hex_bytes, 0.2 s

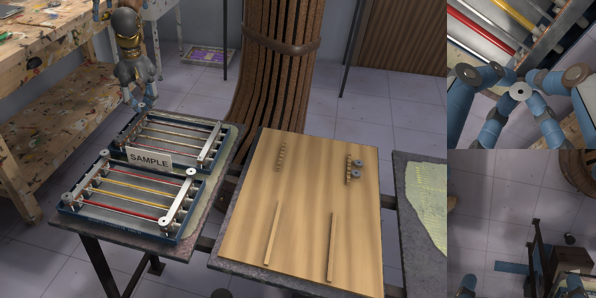R -420 493 1440, 0 100 0, 63 0 -77, 195, tips 0 -110 179, 109 0 179, 0 109 179, -109 0 179. L -284 654 995, 0 100 0, -44 0 -90, 21, tips 0 20 178, 22 1 178, 0 -21 178, -19 0 178. Camera 730, 0 65 76, 100 1 0

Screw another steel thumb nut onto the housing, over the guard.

8008008008008008000008008008008008008008008008008008008007FA7F77EC800800800F76800800800800800800800800800800800800
